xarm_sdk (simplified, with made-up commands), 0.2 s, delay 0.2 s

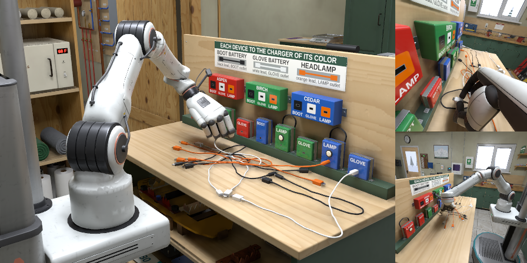R 674 283 46, 42 -5 -91, -13 -99 0, 0, tips 25 50 154, 26 80 157, 9 64 88, -15 61 79, -32 60 72. Base. Camera -333 -960 570, 55 78 -30, 81 -58 -2
arm.set_servo_cartesian([673.6, 283.0, 45.8, -179.8, -25.1, -7.3])
arm.set_gripper_position(2)
arm.move_thumb(25.3, 50.2, 154.5)
arm.move_index(25.8, 79.7, 157.0)
arm.move_middle(9.4, 64.0, 88.5)
arm.move_ring(-14.6, 61.2, 79.1)
arm.move_little(-31.5, 59.7, 71.8)
base.move(0.0, 0.0, 0.0)

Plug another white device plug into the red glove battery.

arm.set_servo_cartesian([692.8, 281.9, 46.6, -179.9, -25.9, -8.0])
arm.set_gripper_position(0)
arm.move_thumb(26.3, 61.3, 149.5)
arm.move_index(27.8, 68.7, 150.9)
arm.move_middle(9.4, 64.5, 87.5)
arm.move_ring(-14.7, 61.9, 77.3)
arm.move_little(-31.5, 60.6, 70.9)
base.move(0.1, 0.0, 0.0)
